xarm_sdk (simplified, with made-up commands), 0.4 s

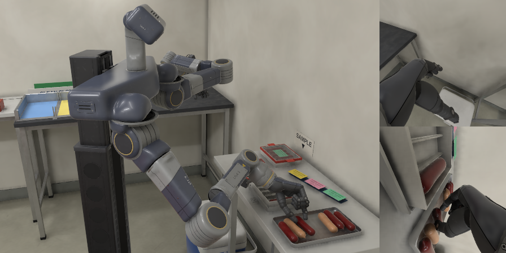R 557 -96 27, 40 -64 -66, 85 53 0, 12, tips 14 28 124, 15 67 126, 6 43 74, -10 41 66, -21 39 59. L 165 626 201, 45 -30 -84, -37 -92 13, 96, tips 15 12 123, 21 -106 124, 4 -106 125, -13 -107 122, -28 -104 102. Base. Camera 361 -1078 694, -14 92 -36, 99 14 -1
right.set_servo_cartesian([557.3, -96.1, 26.7, -179.7, 49.1, 122.3])
right.set_gripper_position(109)
right.move_thumb(14.2, 27.8, 124.1)
right.move_index(15.4, 67.0, 125.6)
right.move_middle(6.2, 43.3, 74.2)
right.move_ring(-9.8, 40.5, 66.1)
right.move_little(-21.0, 39.2, 59.3)
left.set_servo_cartesian([164.8, 625.6, 200.6, 171.2, -31.7, -17.5])
left.set_gripper_position(850)
left.move_thumb(15.0, 12.0, 123.1)
left.move_index(21.1, -105.7, 124.2)
left.move_middle(4.0, -106.2, 125.3)
left.move_ring(-12.6, -106.9, 121.5)
left.move_little(-28.1, -104.4, 102.2)
base.move(0.0, 0.0, 0.0)

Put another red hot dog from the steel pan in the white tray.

right.set_servo_cartesian([559.1, -95.2, 19.0, -179.9, 49.1, 122.3])
right.set_gripper_position(112)
right.move_thumb(14.9, 27.0, 124.3)
right.move_index(15.2, 66.3, 124.8)
right.move_middle(6.1, 43.4, 74.5)
right.move_ring(-9.9, 40.7, 65.7)
right.move_little(-20.7, 39.3, 59.0)
left.set_servo_cartesian([164.8, 625.6, 200.9, 171.3, -31.6, -17.5])
base.move(0.1, 0.0, 0.0)
